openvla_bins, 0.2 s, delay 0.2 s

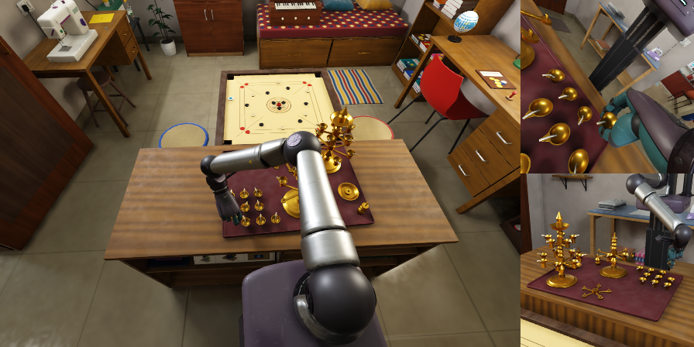R -100 173 918, 3 63 78, 47 68 -56, 12, tips 15 33 123, 24 59 125, 6 60 124, -10 43 56, -22 42 51. Base. Head -6 54. Camera 1712, 0 -58 -81

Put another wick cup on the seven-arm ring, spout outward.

163 119 122 127 157 170 0 128 128 128 128 128 128 128 128 128 128 128 128 128 128 128 128 128 128 128 128
